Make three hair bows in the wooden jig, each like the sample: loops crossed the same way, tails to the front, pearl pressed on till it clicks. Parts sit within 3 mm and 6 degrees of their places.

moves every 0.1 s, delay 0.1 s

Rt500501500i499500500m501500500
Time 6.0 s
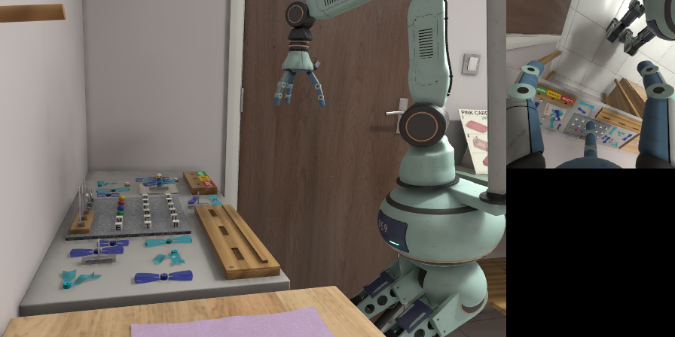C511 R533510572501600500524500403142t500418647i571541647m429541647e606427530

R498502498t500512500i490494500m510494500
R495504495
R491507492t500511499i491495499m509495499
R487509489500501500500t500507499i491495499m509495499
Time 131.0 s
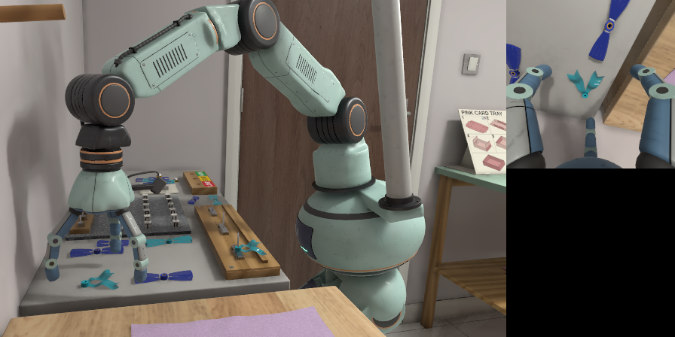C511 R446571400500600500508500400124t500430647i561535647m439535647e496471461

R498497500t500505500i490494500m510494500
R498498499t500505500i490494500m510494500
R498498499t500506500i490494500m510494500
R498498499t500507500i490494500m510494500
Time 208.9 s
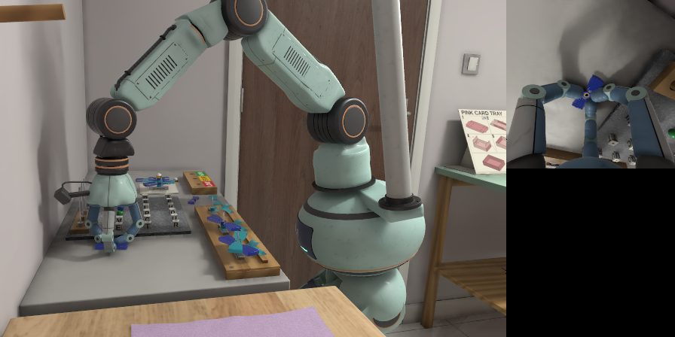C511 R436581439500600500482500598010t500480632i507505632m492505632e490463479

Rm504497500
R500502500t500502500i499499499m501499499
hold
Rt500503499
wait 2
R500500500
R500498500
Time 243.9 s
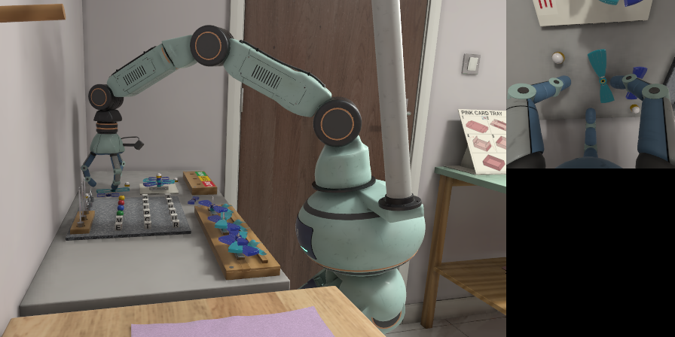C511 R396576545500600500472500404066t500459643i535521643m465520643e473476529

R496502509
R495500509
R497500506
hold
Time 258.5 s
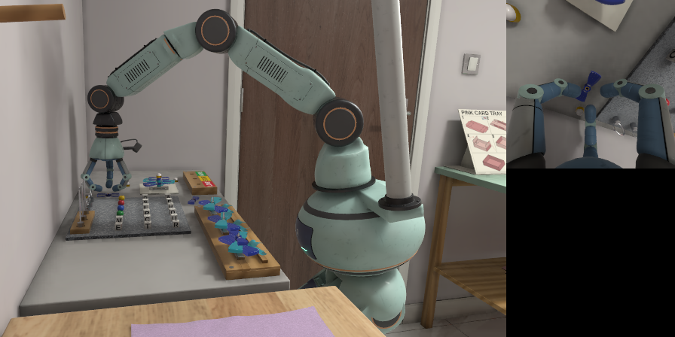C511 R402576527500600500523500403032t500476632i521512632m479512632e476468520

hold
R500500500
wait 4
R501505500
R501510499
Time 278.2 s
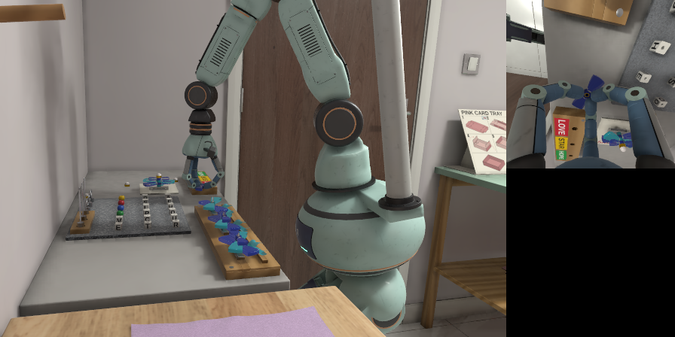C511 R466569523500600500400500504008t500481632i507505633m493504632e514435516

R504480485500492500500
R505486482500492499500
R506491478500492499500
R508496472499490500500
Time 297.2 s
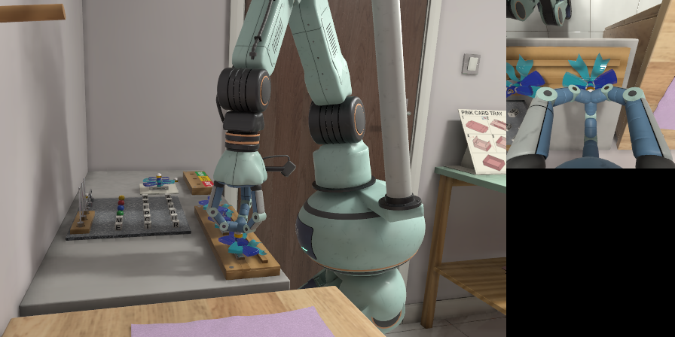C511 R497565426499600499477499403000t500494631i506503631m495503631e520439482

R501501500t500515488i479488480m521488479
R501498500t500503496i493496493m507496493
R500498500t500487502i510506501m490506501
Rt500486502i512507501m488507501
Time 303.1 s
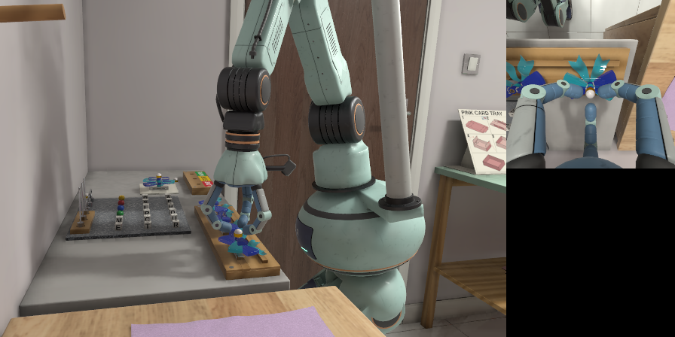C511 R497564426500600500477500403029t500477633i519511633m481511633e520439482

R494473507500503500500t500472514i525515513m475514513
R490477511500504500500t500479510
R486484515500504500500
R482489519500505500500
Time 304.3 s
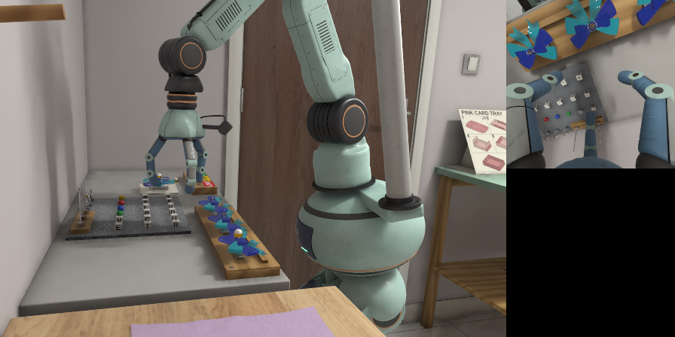C511 R463550461501600500443500418092t500446646i546527647m454527647e519434501

R454500549501517501500
R454500549501518501500
R454500549500518501500
R455500548501517500500
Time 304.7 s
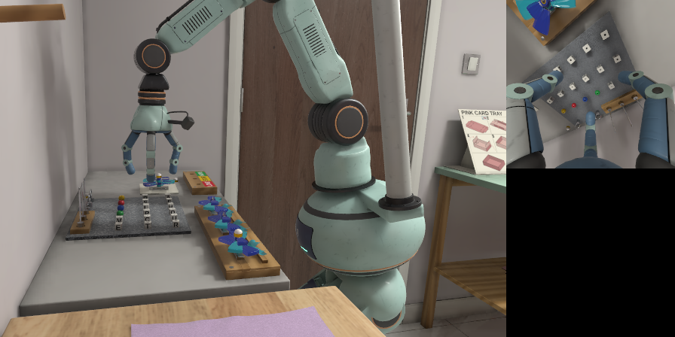C511 R442550481500600500424500435092t500446646i546527647m454527647e511437504

R454500548501517500500
R454501548501517501500
R456501547501516501500
R457500546501515501500
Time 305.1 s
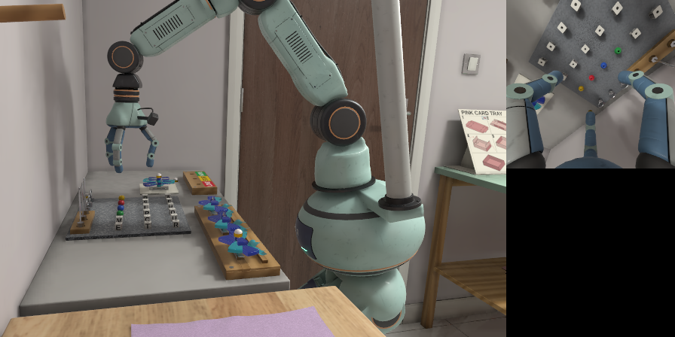C511 R422550502501600500410500456092t500446646i546527647m454527647e499444509

R461500541500513501500
R466501536500511501500
R472501529501509501500
R477501525501507500500
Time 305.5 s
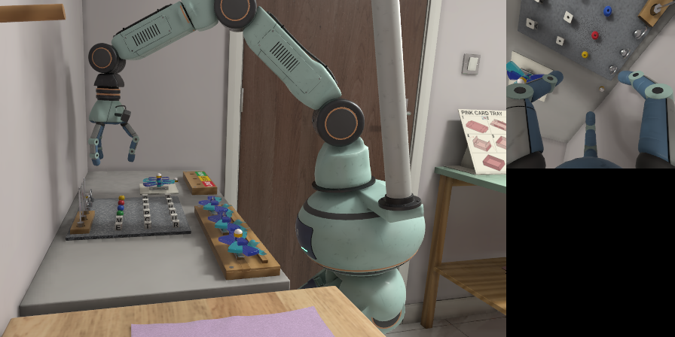C511 R406550518500600499404500474092t500446646i546527647m454527647e487454515

R481505521500505500500
R483510517500505501500
R486515514501505501500
R489521512501504501500
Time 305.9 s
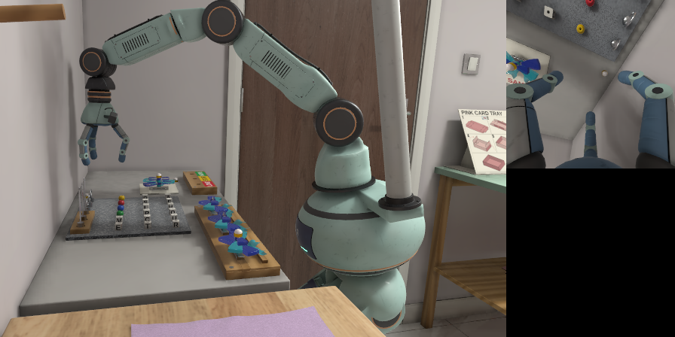C511 R397553527500600500402500482092t500446646i546527647m454527647e480462519

R491528509500504500500
R494531507500504500500
R496529504500504500500
R498524501500503501500
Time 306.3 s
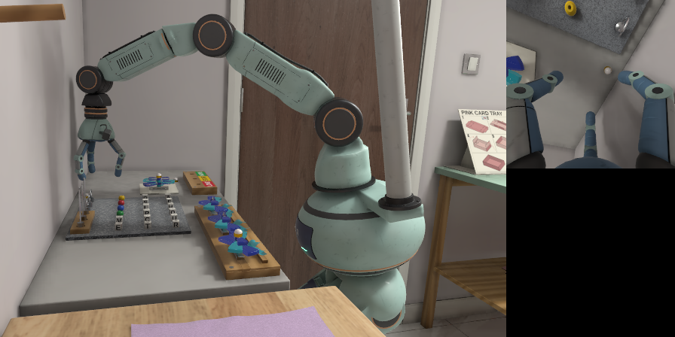C511 R394565530501600500401501488092t500446646i546527647m454527647e475470521

R500517500
R500510500
R500505500
hold
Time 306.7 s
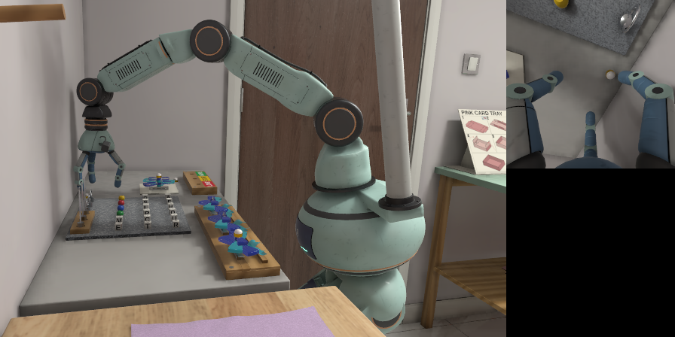C511 R393572530500600500400500490092t500446646i546527647m454527647e473474522

hold
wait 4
R499504498
R498507497
R499510498
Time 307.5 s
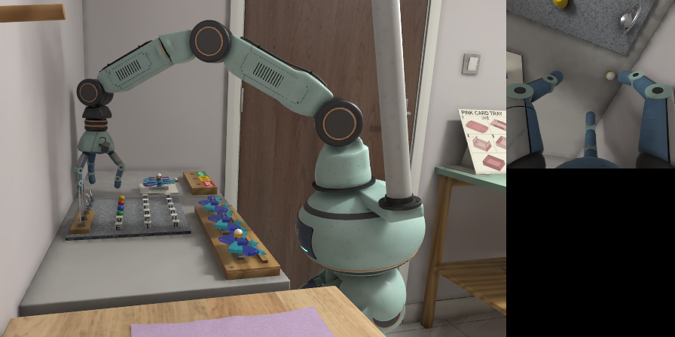C511 R393572530500600500401500490092t500446646i546527647m454527647e473474522

R500510500
R502508505
R504504510
R505500513
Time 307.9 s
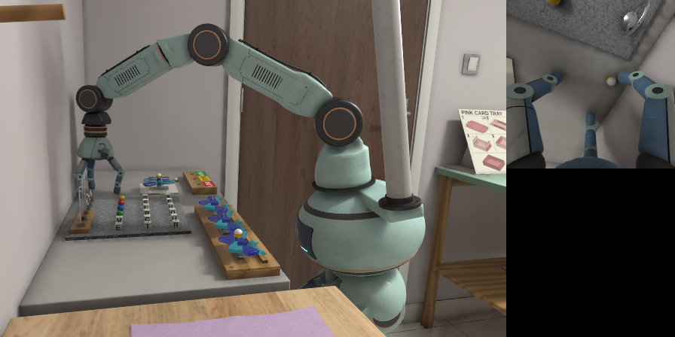C511 R393576530500600500401500490092t500446646i546527647m454527647e472476522

R506499513
R506500513
R505500512
R504500510
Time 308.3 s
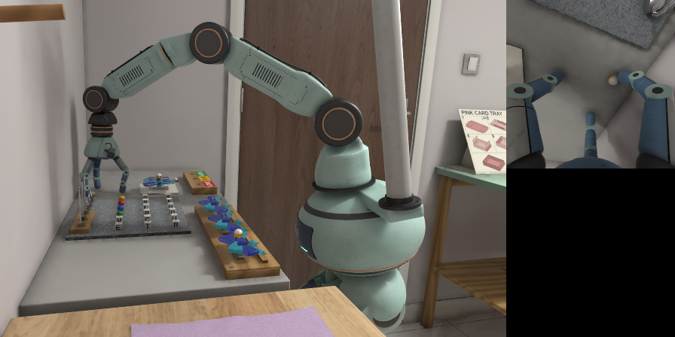C511 R396577536500600500401500490092t500446646i546527647m454527647e473474524

R503500507
hold
hold
R500500500
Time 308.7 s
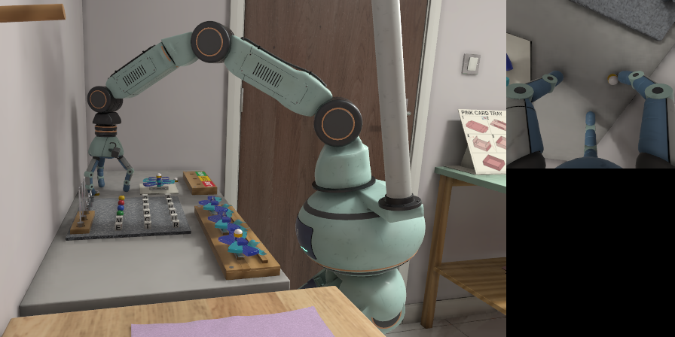C511 R397576539500600500401500490092t500446646i546527647m454527647e473474526

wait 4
R500498500
R500496500
R500494500
R500494500t500506500i495497500m505497500
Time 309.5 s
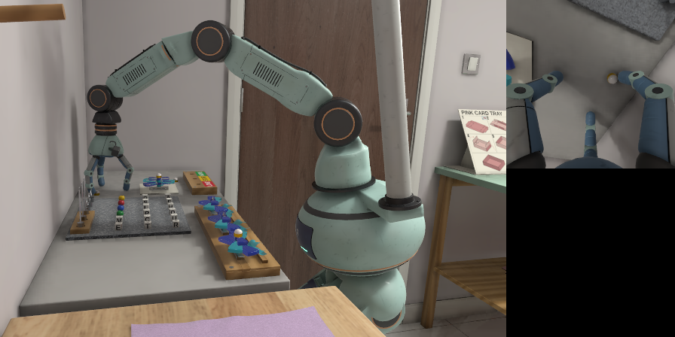C511 R397575539500600500401500490092t500446646i546527647m454527647e473473526

R500495499t500512497i490494497m510494497
R499495498t500512497i490494497m510494497
R498495497t500511493i490494492m511494492
R498496497500499500500t500511490i488493488m512493488
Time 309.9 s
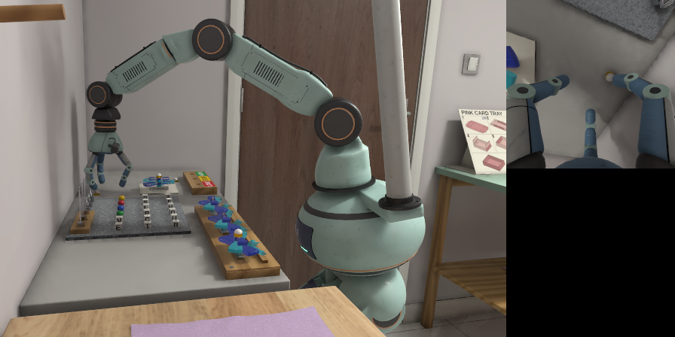C511 R397573539500600500401500490070t500458644i537522644m463521644e474472526

R498497496500498500500t500513490i489494490m510494490
R497498495500498500500i490494493m509495493
R497499495500498500500i491495498m508495498
R498500495500498500500t500502499i495497499m505497499
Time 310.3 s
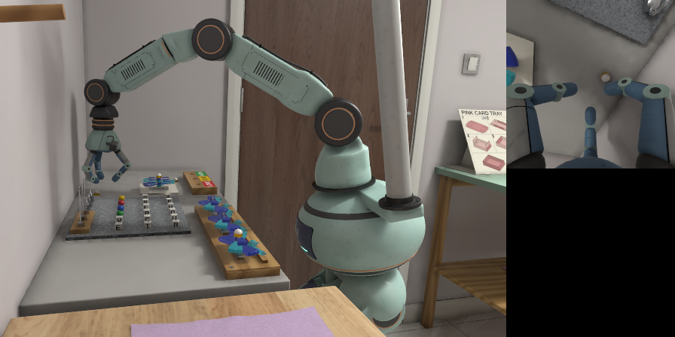C511 R396572537500600500401500488041t500472633i524514633m475514633e474472525

R498500495500498500500t500502499i496497500m505498500
R497500495500498500500t500505500m503499500
R497500495500498500500t500503500i500499500m501500500
R498500495500497500500t500507497i493496495m507496495
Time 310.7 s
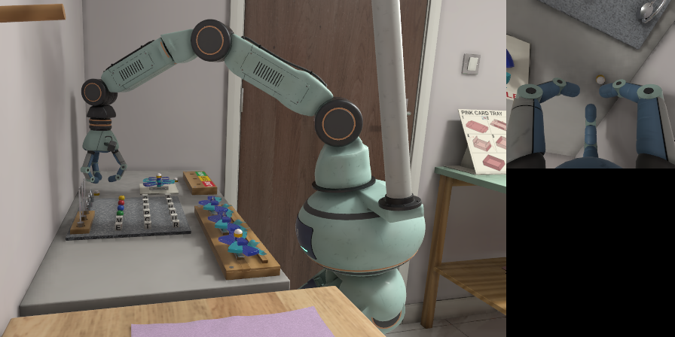C511 R395572535500600500401500484030t500475633i519511633m481511633e473473524

R498501495t500503500i499500500m501499500
R498502495500498500500t500505497i492496496m507496496
R497503495500498500500t500498501i502501502m498501502
R498503496500498500500t500499501i502501502
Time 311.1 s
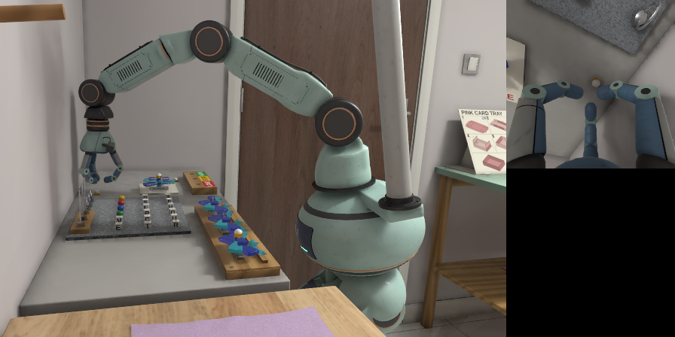C511 R394572532500600500402500481020t500480631i515508630m485509630e473474523

R498503497500498500500
R498504497500498500500m498501501
R499505497500498500500
R499505498
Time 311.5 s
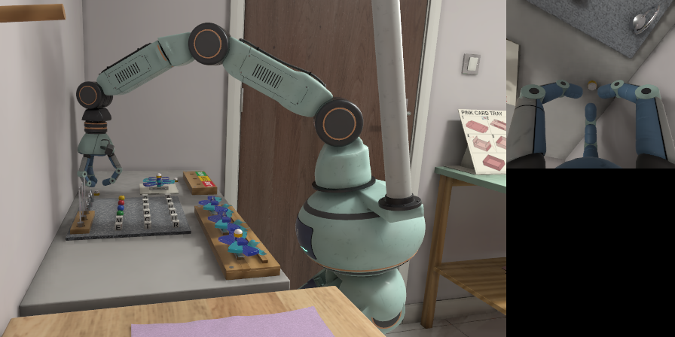C511 R393574531500600500402500478025t500479632i518510633m483510632e472475522

R499505499500499500500
R499505499
R500505500
R500504500
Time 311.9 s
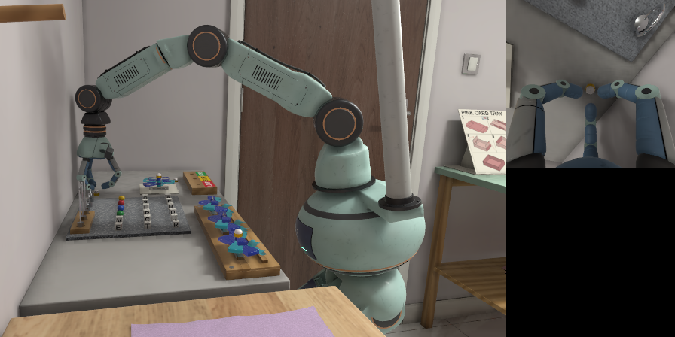C511 R393576530500600500403500477026t500479632i518510633m482510632e471477522

R500503500
hold
hold
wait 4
R500504500
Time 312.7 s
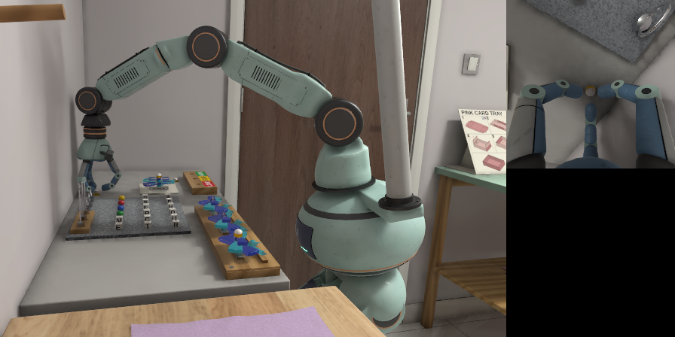C511 R393577530500600500403500477026t500479632i518510633m482510632e471477522

R500509500
R500510500
R500508500
R500505500
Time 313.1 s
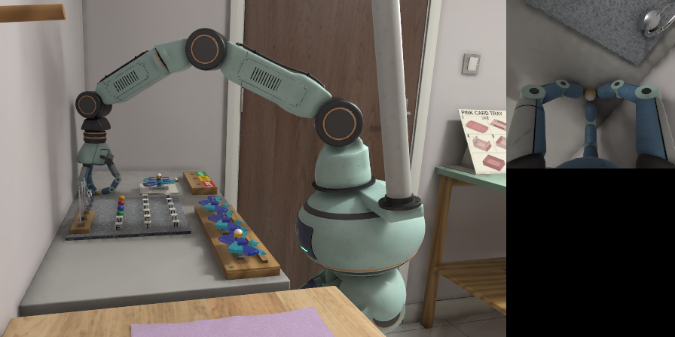C511 R393580530500600500403500477026t500479632i518510633m482510632e470479522

hold
Rt500505500i496498500m504498500
hold
Rm504498500
Rt500504500i496498500m504498500
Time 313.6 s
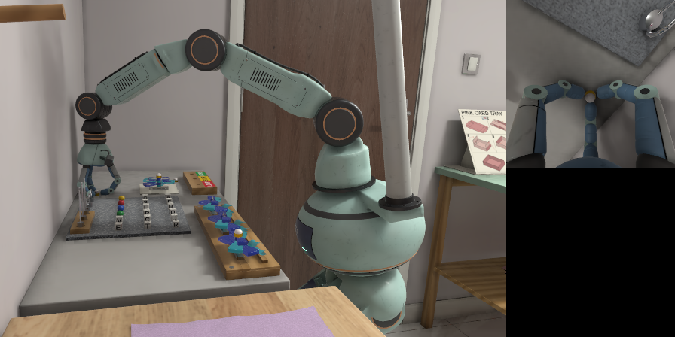C511 R392581530500600500403500477020t500482632i515509632m485509632e470479522

Rt500503501i496498501m504498501
Rt500503501m504498501
Rt500499500i500499500m500499500
Rt500499499i499499499m501499499
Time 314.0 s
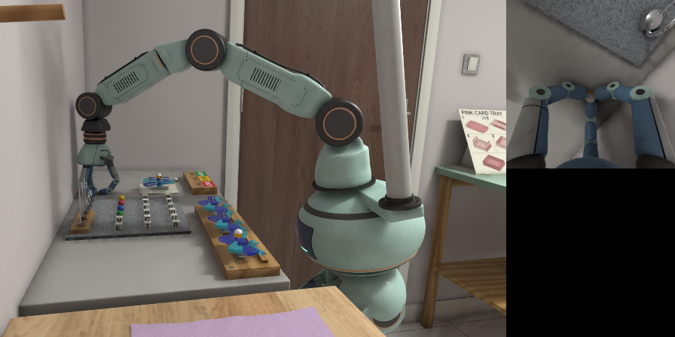C511 R392581530500600500403500477013t500485633i512507633m488507633e470479522

hold
Ri499500499m500500499
hold
hold
